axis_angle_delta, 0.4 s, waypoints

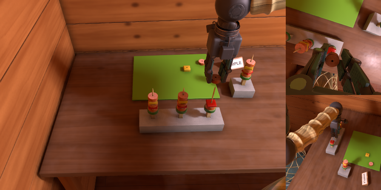R 585 -215 219, 1 0 -100, -36 -93 -1, 33. Base. Camera 128 193 725, 66 -23 -72, -36 -93 -4

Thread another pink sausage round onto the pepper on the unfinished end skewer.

position: -1.6 0.7 -0.4; gripper: 3.2
base: 0.0 0.0 0.0
